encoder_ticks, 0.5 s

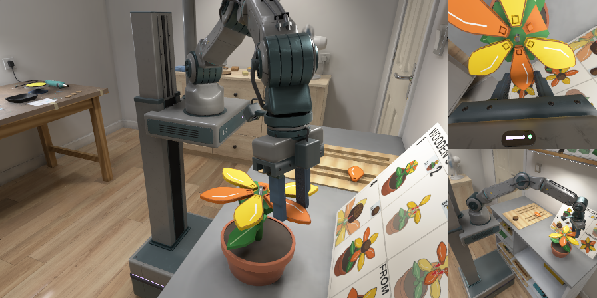R joints 43 57 -24 53 27 65 -36, 498 -560 182, 15 -8 -99, 49 87 0, 44. Torso joints 539. Base. Camera 554 -963 460, -36 84 -41, 92 40 0
2536,2694,1774,2656,2354,2793,1640,44,539,0,0,2048

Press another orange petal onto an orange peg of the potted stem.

2541,2696,1777,2654,2358,2799,1638,54,539,0,0,2048
